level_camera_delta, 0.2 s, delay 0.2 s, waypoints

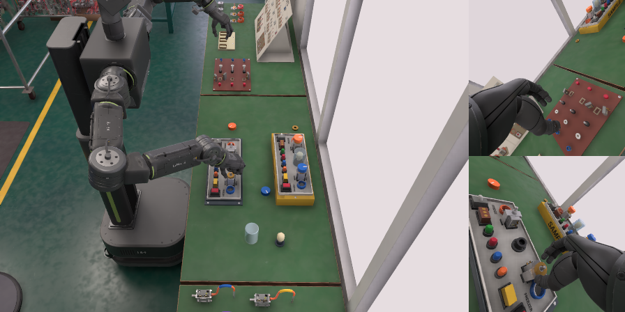R -4 1027 866, -2 100 -1, 87 2 50, 29, tips 12 18 104, 20 60 105, 6 61 105, -8 34 54, -18 34 48. L -50 899 1543, 0 100 0, -96 0 26, 36, tips 13 -15 105, 20 -64 106, 6 -64 105, -9 -34 55, -18 -33 50. Base. Camera 1090, 0 74 68, 100 -1 0

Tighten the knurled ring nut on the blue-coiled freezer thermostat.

R500500501502390499500t499500500i500499500m500500500r500500500l500499501 L500500500500500500501t499501500r500500500l500500500 B500500500
